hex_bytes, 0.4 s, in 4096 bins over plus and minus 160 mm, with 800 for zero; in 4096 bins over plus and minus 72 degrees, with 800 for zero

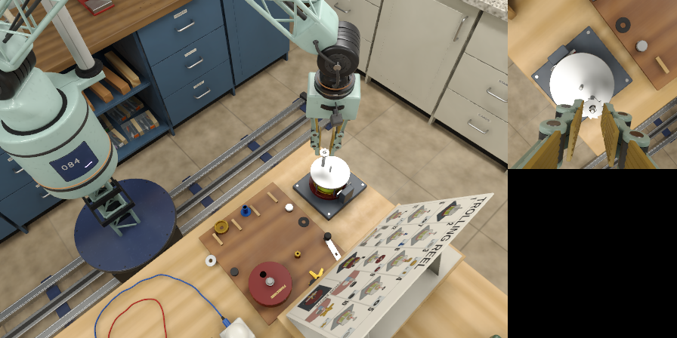R 137 880 644, 0 100 1, -99 0 12, 27. Camera 1056, -6 83 55, 100 7 0

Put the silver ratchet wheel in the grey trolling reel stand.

8028028E8800800800E12
